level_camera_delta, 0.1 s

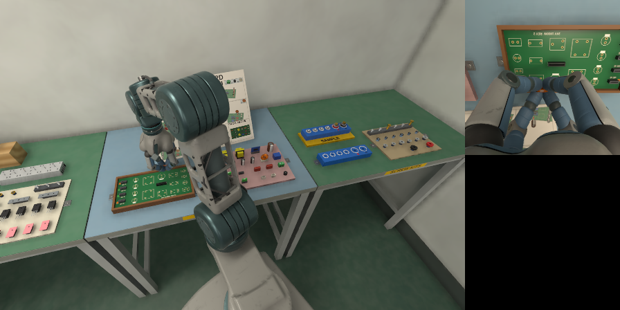R -237 583 524, 1 100 0, -86 1 51, 6, tips 0 -13 155, 12 0 156, 0 12 156, -12 0 156. Base. Head -37 45. Camera 1436, 0 71 70, 100 0 0

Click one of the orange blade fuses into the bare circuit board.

R444500494500500501494t500517490i472500480m500472480r528500480 B500500500 E500500
